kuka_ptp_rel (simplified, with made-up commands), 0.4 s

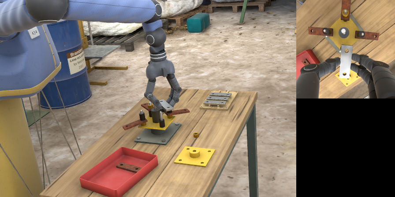R joints 110 45 -118 110 -73 8 122, 728 -285 166, 1 0 -100, 86 51 1, 24, tips 0 -24 175, 15 23 177, -15 23 178. Torso joints 730. Base. Camera 975 -1810 816, -18 91 -37, 98 15 -12

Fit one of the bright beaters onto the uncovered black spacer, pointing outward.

PTP_REL {A1 -0.83, A2 0.80, A3 -0.88, A4 0.04, A5 0.97, A6 -0.75, A7 0.17}
GRIP(9.6)
SET_torso({t1 -1.8})
